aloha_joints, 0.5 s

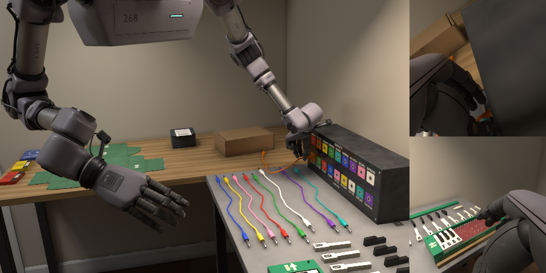R joints -43 5 135 51 -46 -11, 257 -130 252, 10 66 -75, 97 8 21, 96, tips 15 -12 123, 26 105 124, 5 106 125, -16 106 122, -40 102 103. L joints -39 43 72 27 -68 157, -9 674 71, 4 8 -100, 92 -40 0, 23, tips 15 -28 124, 22 -66 125, 5 -66 125, -11 -40 66, -27 -37 60. Torso joints 685. Base. Camera 850 -471 596, -76 58 -29, 62 78 -6
[-0.683, 0.755, 1.260, 0.478, -1.195, 2.742, 0.24, 0.015, -0.028, 0.124, 0.022, -0.066, 0.125, 0.005, -0.066, 0.125, -0.011, -0.040, 0.066, -0.027, -0.037, 0.060, -0.759, 0.089, 2.349, 0.897, -0.803, -0.198, 1.00, 0.015, -0.012, 0.123, 0.026, 0.105, 0.124, 0.005, 0.106, 0.125, -0.016, 0.106, 0.122, -0.040, 0.102, 0.103, 0.685, 0.000, 0.000, 0.000]

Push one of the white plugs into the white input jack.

[-0.852, 0.801, 1.519, 0.461, -1.257, 2.886, 0.24, 0.015, -0.027, 0.125, 0.022, -0.067, 0.125, 0.005, -0.066, 0.125, -0.012, -0.040, 0.065, -0.027, -0.037, 0.059, -0.760, 0.093, 2.349, 0.897, -0.800, -0.195, 1.00, 0.015, -0.012, 0.123, 0.026, 0.105, 0.124, 0.005, 0.106, 0.125, -0.016, 0.106, 0.122, -0.040, 0.102, 0.103, 0.685, 0.000, 0.000, 0.000]
